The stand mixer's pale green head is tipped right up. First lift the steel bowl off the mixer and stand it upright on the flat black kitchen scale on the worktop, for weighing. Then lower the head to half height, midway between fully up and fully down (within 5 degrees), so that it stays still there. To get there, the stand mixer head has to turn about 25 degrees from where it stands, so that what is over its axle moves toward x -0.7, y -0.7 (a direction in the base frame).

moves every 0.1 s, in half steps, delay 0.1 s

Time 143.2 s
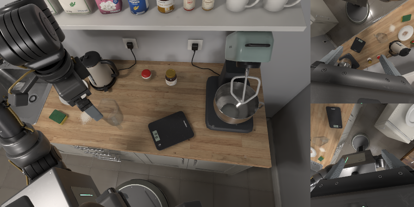C563 R482595239500600500560500420110e490572174 L444604307500600500440500580110e381574317

hold
L508506500495496503500
L522516502486492505500e527516532
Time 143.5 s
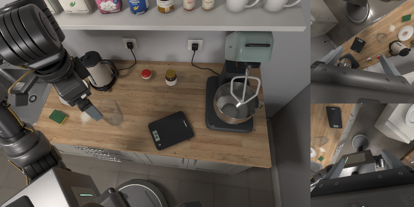C563 R482595239500600500560500420110e490572174 L444604307499600499439501579110e382574318

L542528505475486510500e552532561
L563540512465478516491e570544572
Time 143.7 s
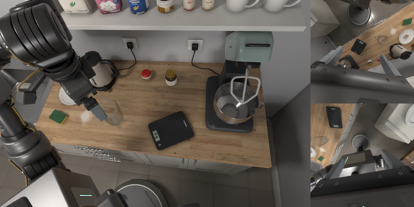C563 R482595238500600500560500420110e490572174 L447606307498600493436504577110e383575320

L578552518461470523500
L584558520460466525491
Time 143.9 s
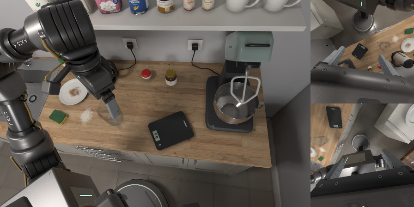C563 R482595239500600500560500420110e490572174 L456612309490596475427510567101e395583331

L582560517465464524500
L581560515468460521492
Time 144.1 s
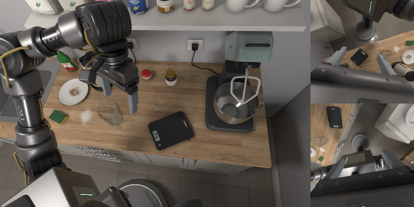C563 R483595239500600500560500420110e490572174 L463617311486592463420511558092e400586335

L581566515471456517500
L580568517476456514491
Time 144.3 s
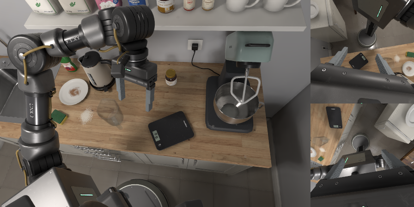C563 R483595239500600500560500420110e490572174 L472624312486586451411510544084e407592340

L582572519478454513500
L581576521481454509491
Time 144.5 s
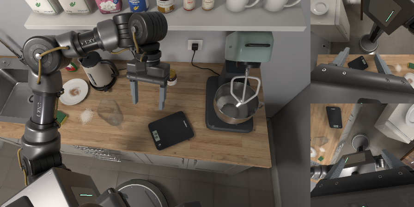C563 R482595239500600500560500420110e490572174 L483634315492579439403508523075e415600344

L581576521483456508500
L581574521484458506492
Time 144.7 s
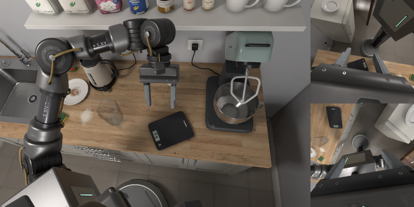C563 R483595239500600500560500420110e490572174 L492642317499575433400505507066e419604345

L583572522484460504500
L584572520484462504491
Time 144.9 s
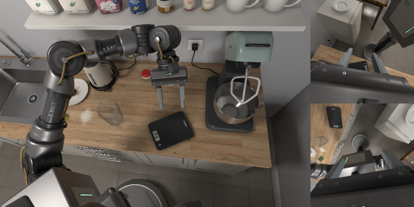C563 R482595239500600500560500420110e490572174 L501650320508570429400503492058e424609347

L581574523487462503500
L578578527489462503496e527542509
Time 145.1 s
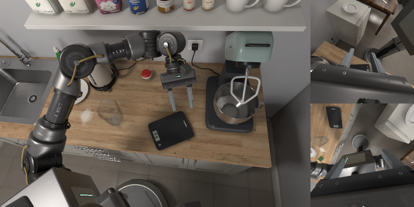C563 R482595239500600500560500420110e490572174 L507656321514567427402501482049e426612348

L575580530493464504500e522542510
L572580531495464503500e522542510
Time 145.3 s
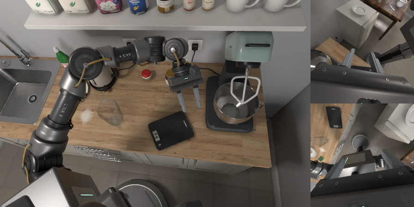C563 R483595239500600500560500420110e490572174 L518667325524564427406497465045e431620349

L572582533498462499500e521542508
L572586533502462499500e521542506
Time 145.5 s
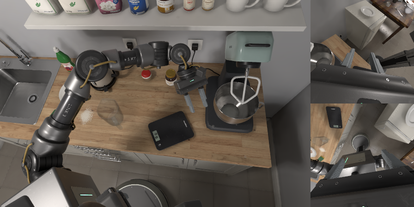C563 R482595239500600500560500420110e490572174 L523674328531564429410495456045e432623350

L570586533507462498500e522540502
L568586534511462497500e523538500
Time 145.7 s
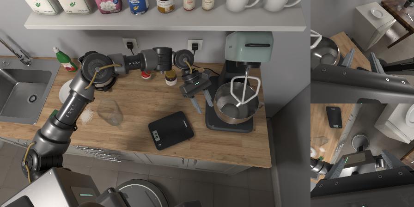C563 R482595239500600500560500420110e490572174 L533686333543564437419496441045e436630351

L564586533514462495500e525540498
L560578532516466494500e521542497
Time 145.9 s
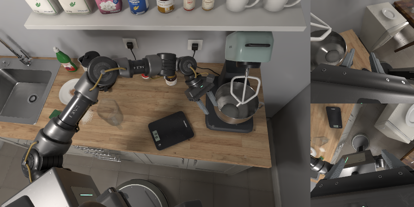C563 R483595239500600500560500420110e490572174 L540695336552566446428500430045e439635351

L547564525516472494500e519540499
L534546519514480495500e513530497
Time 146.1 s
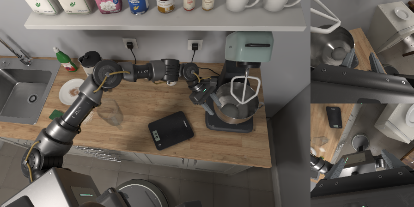C563 R482595239500600500560500420110e490572174 L545703339558568456436505423045e441640351

L520524511509488498500e509516496
hold
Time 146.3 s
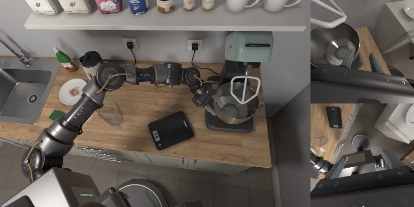C563 R483595239500600500560500420110e490572174 L547707341561569461440508421045e442642350

hold
hold
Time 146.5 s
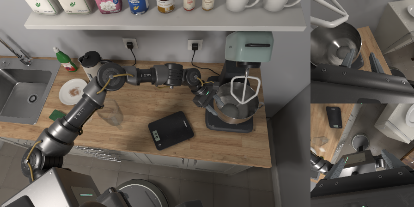C563 R482595239500600500560500420110e490572174 L548706341561569461440508420045e442642350

hold
L499500502
L502502501
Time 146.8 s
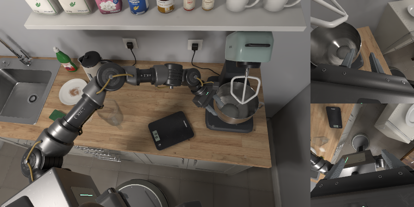C563 R482595239500600500560500420110e490572174 L547706341561569461440508420045e442642350

L512512495
L526524488
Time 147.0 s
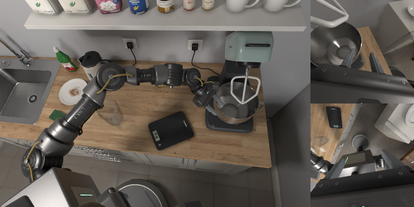C563 R482595239500600500560500420110e490572174 L548707341561569461440508420045e443643349

L542540480
L552550476501500498486
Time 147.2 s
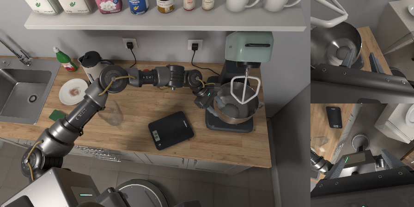C563 R482595239500600500560500420110e490572174 L551710340561569461440508420045e448647346

L548550475
L539540479502500501479
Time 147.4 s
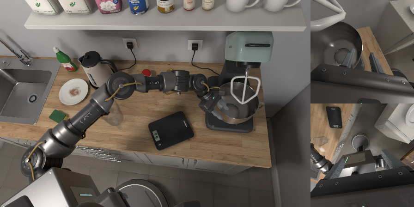C563 R482595239500600500560500420110e490572174 L557716337561569461440508421038e453654342

L527530484
L518518488
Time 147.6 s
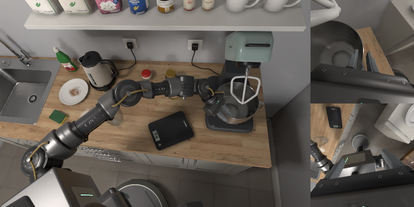C563 R483595239500600500560500420110e490572174 L561720335561570461440508421024e457658337

L508508494
hold
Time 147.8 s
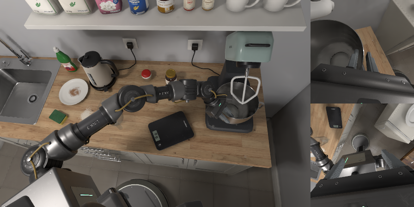C563 R483595239500600500560500420110e490572174 L562721334561570461440509421024e457659336

hold
L500500500498500499476
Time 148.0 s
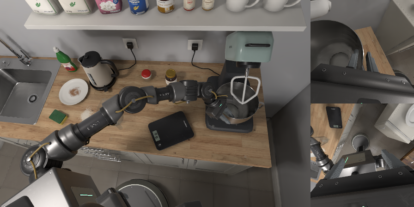C563 R482595239500600500560500420110e490572174 L562722333561570462440509421024e458659336

hold
hold
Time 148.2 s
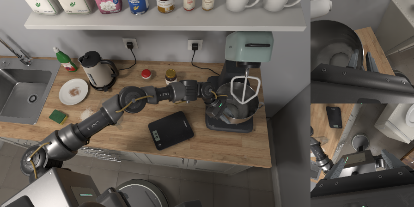C563 R482595239500600500560500420110e490572174 L563722334561569461440508420011e458660336

hold
hold
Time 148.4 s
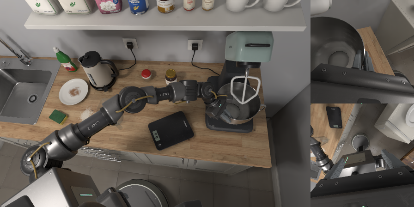C563 R483595239500600500560500420110e490572174 L562722333560569461440507420008e458660336

hold
hold
hold
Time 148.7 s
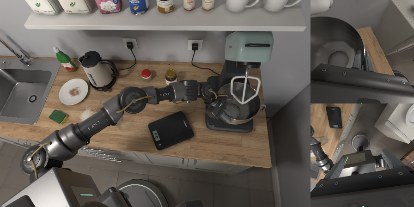C563 R483595239500600500560500420110e490572174 L562722333560569460440507420008e458660336

hold
L499494502
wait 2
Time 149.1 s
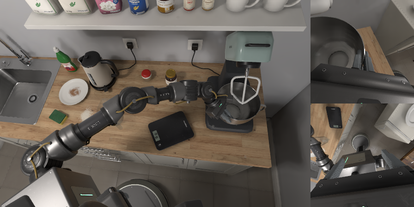C563 R483595239500600500560500420110e490572174 L562722333560569460440507420008e458660336

L500494500
hold
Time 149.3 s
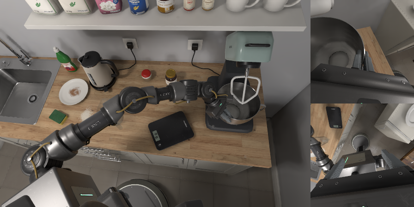C563 R483595239500600500560500420110e490572174 L562722333560569460440507420008e458660336

hold
L499490502505500497500
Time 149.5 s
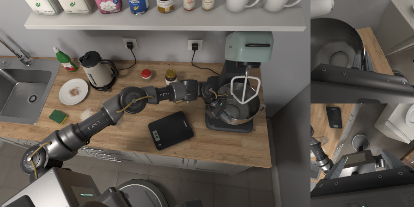C563 R483595239500600500560500420110e490572174 L562722333560569460440507420009e458660336

L498478501507500496500
L488468499508500494500
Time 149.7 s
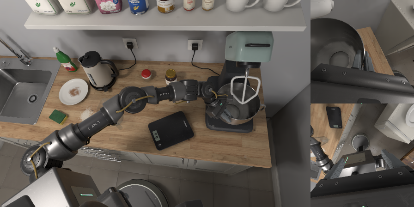C563 R483595239500600500560500420110e490572174 L563721334561569461440508420009e457658336

L476462498508500492500
L453464496
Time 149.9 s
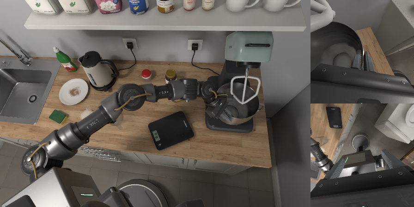C563 R483595239500600500560500420110e490572174 L561718333562569463440510420011e454653340

L432468491505500497500e434446561
L413476484
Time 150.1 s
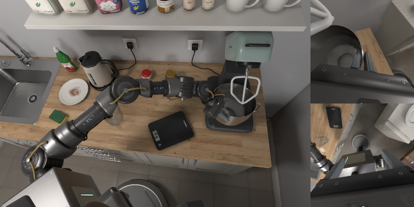C563 R483595239500600500560500420110e490572174 L556715333563569464441512420012e447647347

L402482479
L395490477
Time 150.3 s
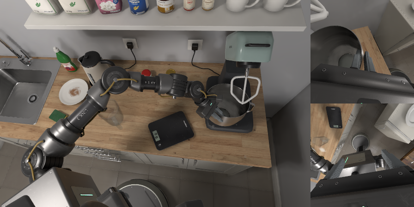C563 R483595239500600500560500420110e490572174 L549713331563569465441513420012e443644350

L393492474
L394494472
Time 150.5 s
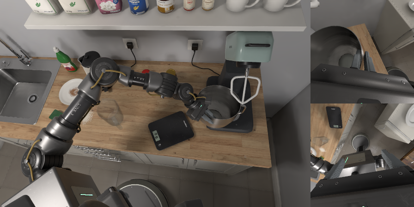C563 R483595239500600500560500420110e490572174 L535712328563569465441513420012e429639359

L396496473e422478536
L397500473e422496536
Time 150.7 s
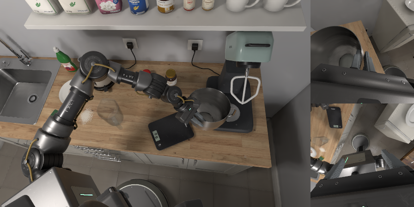C563 R483595239500600500560500420110e490572174 L523711325563569465441513420013e421637363

L398500471e422512536
L398504471e424508530
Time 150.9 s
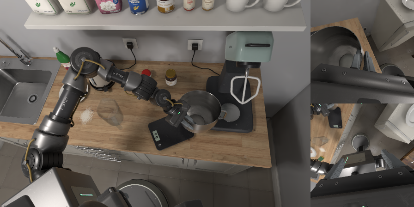C563 R483595239500600500560500420110e490572174 L513712322563569465441513420013e412638367

L400508472e430506523
L412510475e440506517
